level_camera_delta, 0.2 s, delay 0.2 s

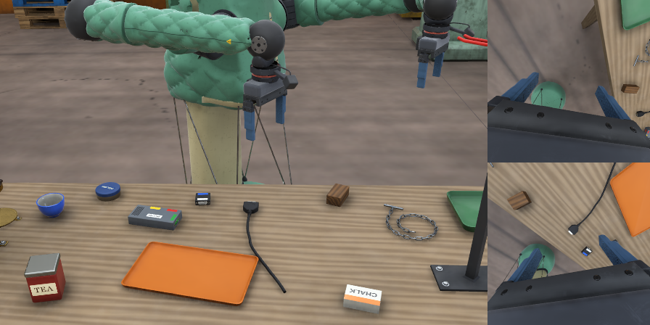R 40 501 1147, 0 100 0, -62 0 -79, 110. L 518 486 1432, 0 100 0, -62 0 -79, 110. Camera 1506, -1 46 89, 100 3 0

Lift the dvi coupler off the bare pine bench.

R487504504501503501460 L489503495499503499460
